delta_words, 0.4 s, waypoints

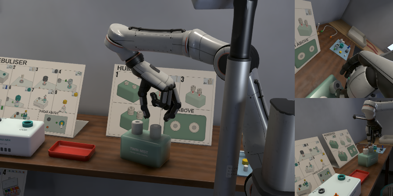R 57 507 1388, 0 100 1, 99 0 -14, 47, tips 21 32 177, 34 100 178, 9 100 178, -14 57 94, -30 56 84. Camera 688, 1 31 95, 100 -5 0

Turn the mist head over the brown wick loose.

R left 2 down 39 near 4 cw 3 close 1t500500500i500500500m500500500r500500499l500500500
